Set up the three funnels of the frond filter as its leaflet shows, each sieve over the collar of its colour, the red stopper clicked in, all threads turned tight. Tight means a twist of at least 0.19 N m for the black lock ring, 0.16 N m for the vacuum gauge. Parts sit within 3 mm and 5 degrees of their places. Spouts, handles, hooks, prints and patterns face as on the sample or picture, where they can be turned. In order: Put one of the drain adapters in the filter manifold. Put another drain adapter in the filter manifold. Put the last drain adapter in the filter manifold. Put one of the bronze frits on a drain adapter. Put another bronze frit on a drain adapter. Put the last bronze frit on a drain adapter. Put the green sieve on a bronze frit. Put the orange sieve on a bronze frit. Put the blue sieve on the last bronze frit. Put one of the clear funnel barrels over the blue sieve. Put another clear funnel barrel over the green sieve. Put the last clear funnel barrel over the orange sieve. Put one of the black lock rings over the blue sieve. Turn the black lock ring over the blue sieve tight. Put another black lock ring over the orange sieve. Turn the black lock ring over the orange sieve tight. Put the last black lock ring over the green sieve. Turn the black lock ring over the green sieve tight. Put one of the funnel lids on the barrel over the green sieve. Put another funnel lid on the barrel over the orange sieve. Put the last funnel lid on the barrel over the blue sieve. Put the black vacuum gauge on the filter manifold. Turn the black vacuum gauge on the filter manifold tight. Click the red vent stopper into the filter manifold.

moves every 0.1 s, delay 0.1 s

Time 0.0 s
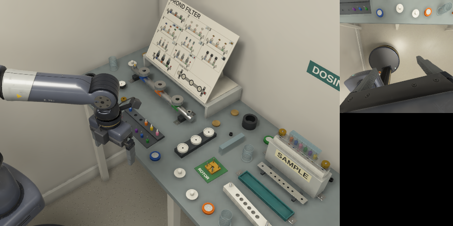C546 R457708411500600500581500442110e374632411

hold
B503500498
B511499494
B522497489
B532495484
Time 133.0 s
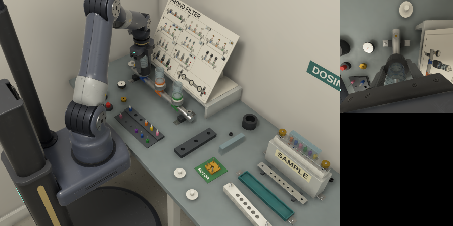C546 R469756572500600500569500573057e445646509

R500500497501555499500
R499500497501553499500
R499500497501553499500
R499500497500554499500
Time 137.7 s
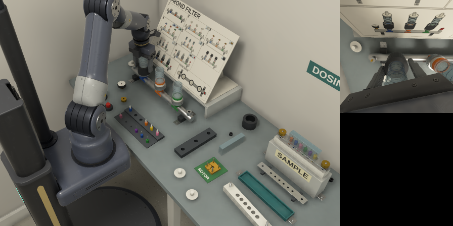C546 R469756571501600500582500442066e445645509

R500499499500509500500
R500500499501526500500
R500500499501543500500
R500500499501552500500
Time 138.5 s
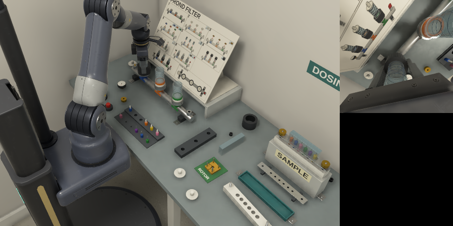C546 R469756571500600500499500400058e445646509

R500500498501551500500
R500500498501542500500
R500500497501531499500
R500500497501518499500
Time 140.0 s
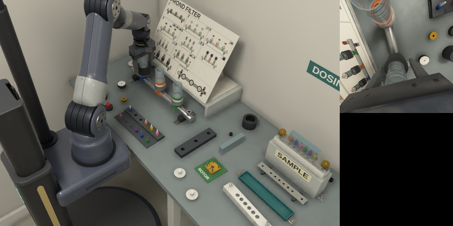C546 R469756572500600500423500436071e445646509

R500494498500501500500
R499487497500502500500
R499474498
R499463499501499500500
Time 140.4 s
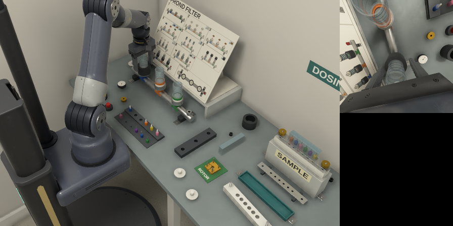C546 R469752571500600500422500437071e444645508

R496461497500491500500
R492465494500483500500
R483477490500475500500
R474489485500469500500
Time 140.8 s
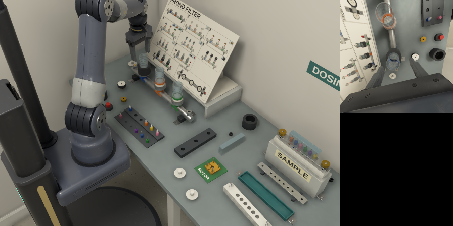C546 R464736569500600500439501420071e439639498

R468501483500464500500
R466509481499461500500
R466514481499457500500
R466517481500453501500
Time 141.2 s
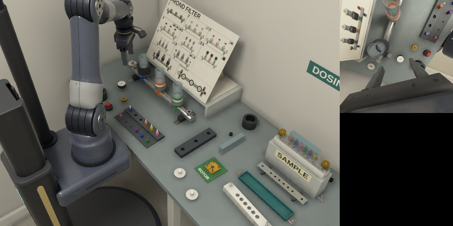C546 R451738563501600500486500401071e435636493

R468519482500452501500
R467520482499450500500
R467521482499451500500
R468522482500451501500
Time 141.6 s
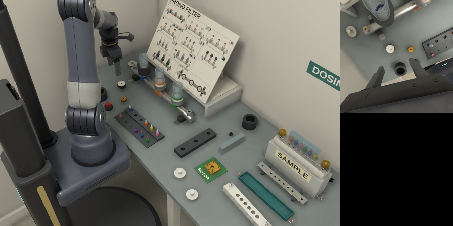C546 R437747556501600500555499417071e430635490

R470523483500454501500
R473524485500457500500
R479523488500461500500
R486520491500466501500
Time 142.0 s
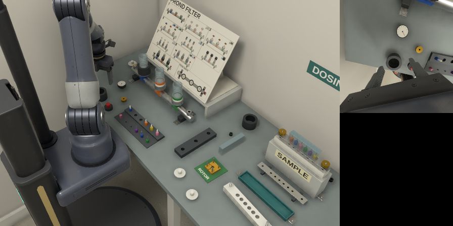C546 R423758549501600500597499476071e425636493

R492516494499471501500
R497510497500477500500
R499505499500486500500
hold
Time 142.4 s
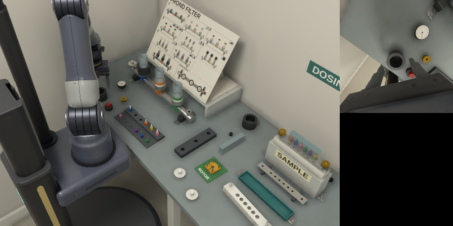C546 R421763547500600500600500510071e424637497

hold
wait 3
R502499499
hold
hold
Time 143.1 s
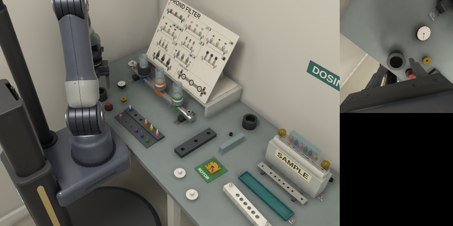C546 R421764548500600500599500511071e424637497

R500500500
hold
hold
R500505499
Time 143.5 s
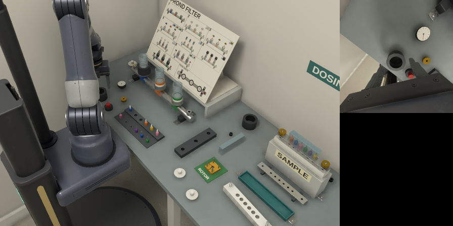C546 R421764548500600500599500511071e424637497

R500512499
R500516499
R500517499
R500514499
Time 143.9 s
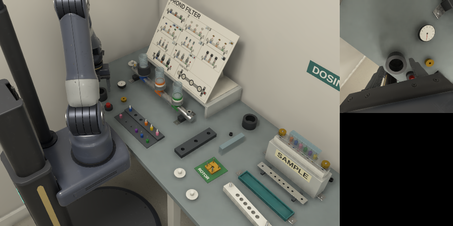C546 R421769548500600500599500511071e424639501

R500509499
R500504500
hold
hold
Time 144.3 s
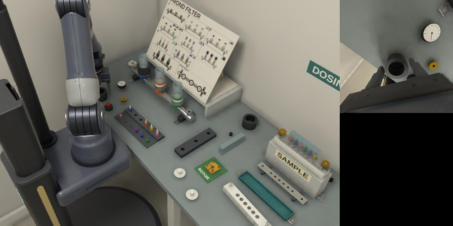C546 R421773548500600500599500511071e423641505

R500499499500500500479
hold
hold
hold
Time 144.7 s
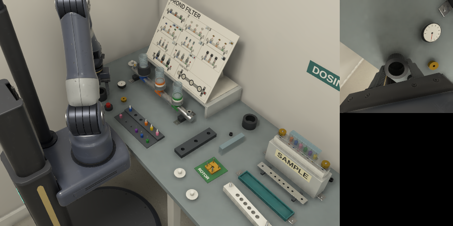C546 R421773548500600500599500511058e423641505

R501499499
R501493499500498500500
R502485499500495500500
R506471500500488500500
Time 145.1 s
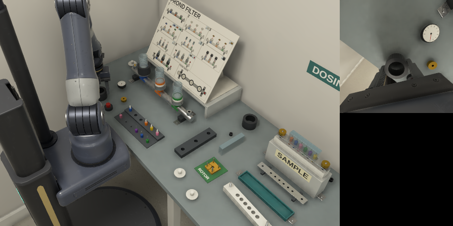C546 R421771548500600500599500513057e424641504

R512456500500479500500
R523451499500470500500
R535453499500463500500
R546459500499458500500
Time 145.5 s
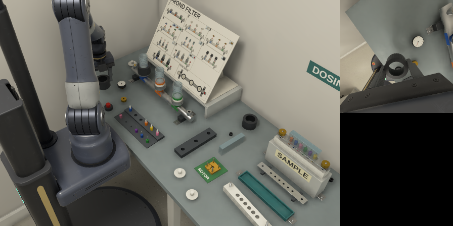C546 R428753548500600500588500548057e426635490

R554465500499454500500
R558472500500451500500
R557478500500452499500
R559481500500452499500
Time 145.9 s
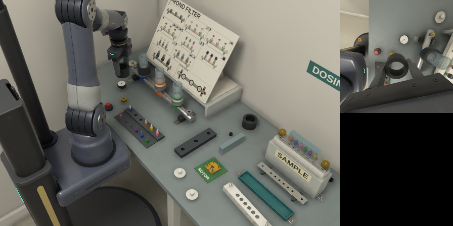C546 R454737547499600500528500596057e433632480

R561482500500453499500
R559484500500456499500
R555488500499460499500
R543494500499466500500
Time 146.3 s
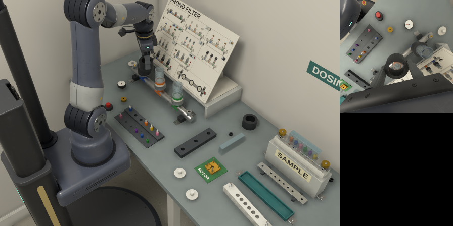C546 R476731547500600500470500596057e438633482

R527500500500473500500
R513502500501483499500
R505502499
R501500499500499500500
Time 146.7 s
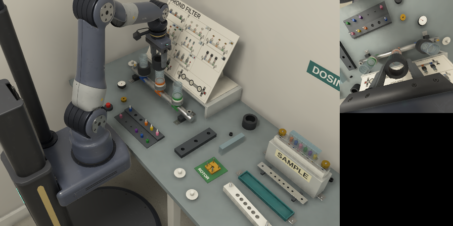C546 R487730547500600500440500580057e443635485

hold
hold
R500504500
R499511501
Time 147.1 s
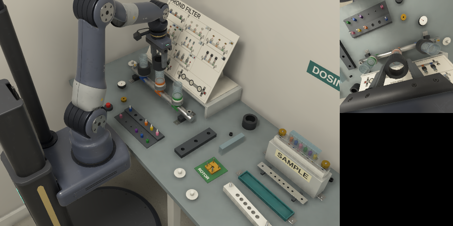C546 R487730547500600500440500580057e443635485

R499516500
R500519500
R500519499
R500514499
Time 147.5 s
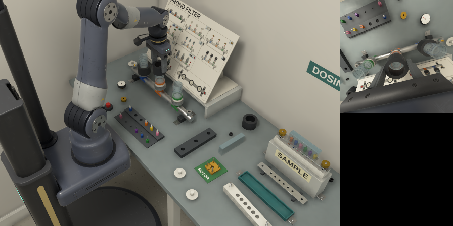C546 R487738548500600500440500580057e445636488

R499508499
R500503499
hold
R500499499
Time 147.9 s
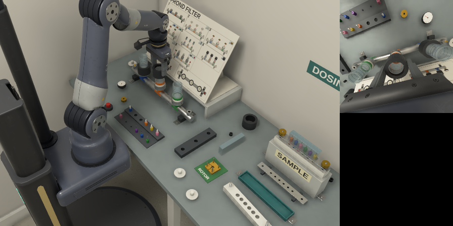C546 R487741548500600500441500580057e446637489

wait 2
R501500499
R501502499
R501503499
R500503499
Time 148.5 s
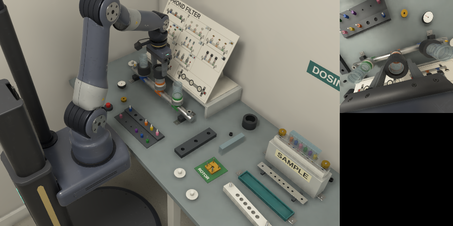C546 R487742548500600500441500580057e447637490

R500503499
R500503499
R500502499
hold
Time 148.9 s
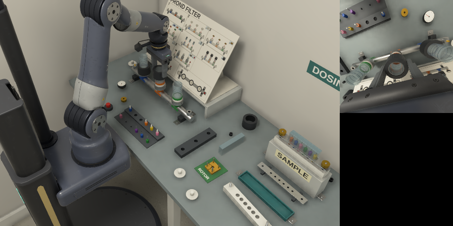C546 R487743548500600500441500580057e447637490

hold
R499505499
R499510499
R500514499
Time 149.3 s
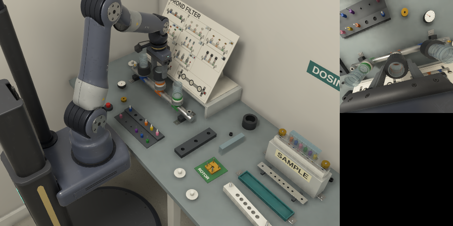C546 R487745548500600500441500580057e447637491

R500515498
R500515498
R500512499
R499509499
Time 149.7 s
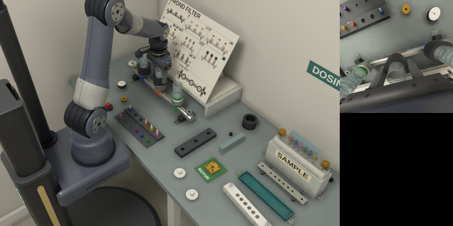C546 R487752547500600500441500580057e449639494

R499506499
R500503499
R500502499500501500500
R500501499500509500500
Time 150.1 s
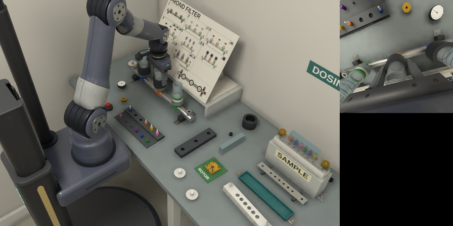C546 R487754547500600500441500581057e451640495

R500501499500520500500
R500501499500535500500
R500501499500547499500
R499501499500552499500
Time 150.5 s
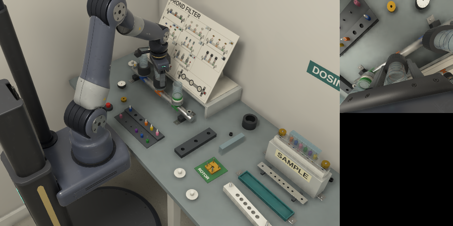C546 R487754547500600500484500599057e451640495

R499500499500553500500
R499500499500554500500
R499500499500553500500
R499500499500553500500
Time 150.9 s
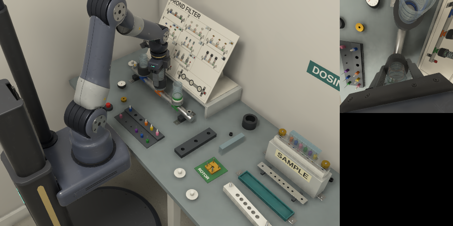C546 R487755548500600500559500580057e451640495

R499500499500553500500
R499500498501552500500
R499500498501553500500
R499500498500552499500
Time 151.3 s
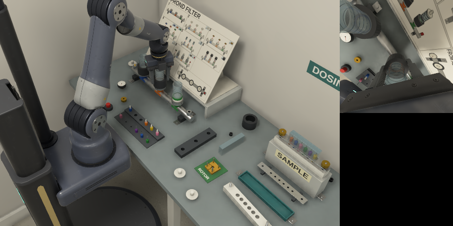C546 R487755548500600500599500514057e451640495

R499500498500552499500
R498500498500553499500
R498500498500553499500
R498500498500553500500
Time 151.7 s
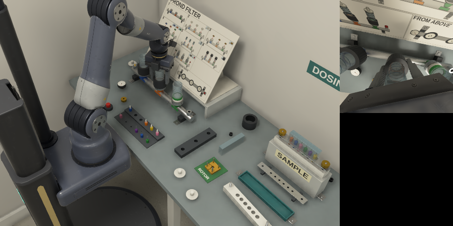C546 R487755548500600501580500440057e451640495

R498500498500553500500
R498500498500553500500
R498500498500553500500
R498500499500553500500
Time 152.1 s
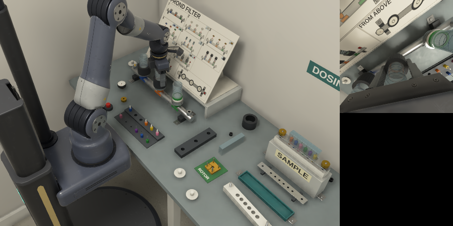C546 R487755548500600501523500403057e451640495

R498500499500553500500
R498500499500553500500
R498500499500552500500
R498500499500554500500
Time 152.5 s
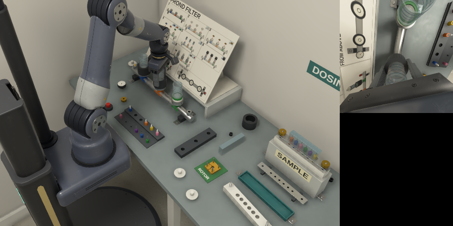C546 R487755547500600500447500415057e451640495

R498500499500553500500
R498500499500553500500
R498500500500553500500
R498500500500553500500
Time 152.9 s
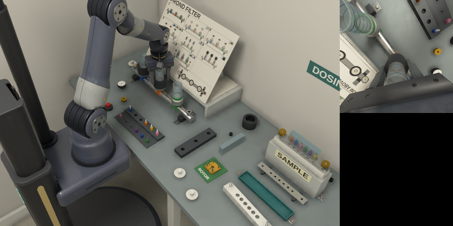C546 R487755547500600500401500488057e451640495

R498500500500548500500
R498500500500531500500
R499500500500511500500
hold
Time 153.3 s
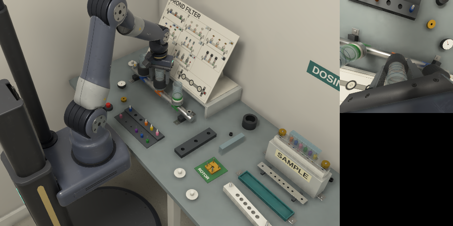C546 R487755547500600500406500534057e451640496

hold
R500499499
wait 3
R499500500500494499510
R499500500500485499509
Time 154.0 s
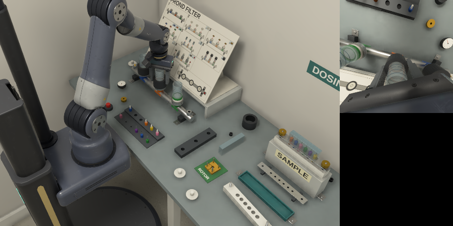C546 R487755547500600500406500533057e451640496

R499500500500470500500
R500499499500455500500
R500499499500448500500
R500499499500446500500
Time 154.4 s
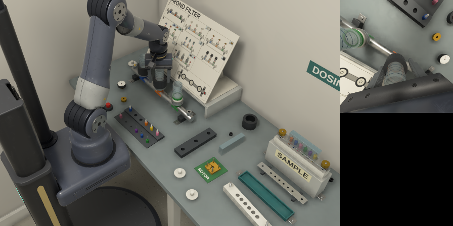C546 R487755547500600500402500482066e451640495

R500500499500445500500
R500500499500446500500
R500499499500447500500
R500499499500447500500
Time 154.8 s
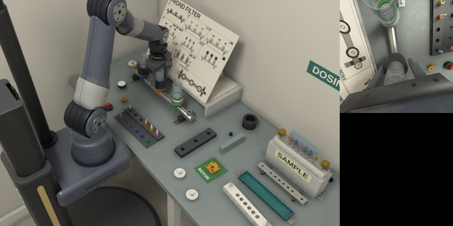C546 R487755547500600500437501422066e451640495

R500499499499446500500
R500500499499447500500
R500500500500446500500
R500500499500446500500
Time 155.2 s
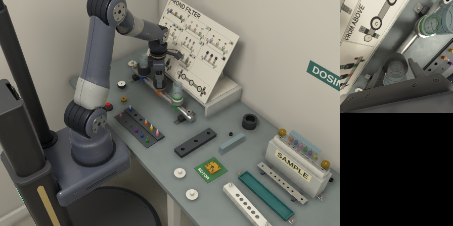C546 R487755547500600500523500403066e451640496

R500499499500447500500
R500499499500446500500
R500499499500447500500
R500500499499447500500
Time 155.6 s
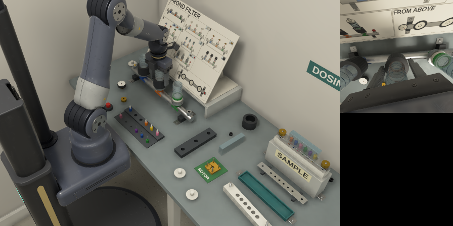C546 R487755547500600501581500441066e451640495

R500500499499447500500
R500499499500446500500
R500499499500446500500
R500499499500446500500
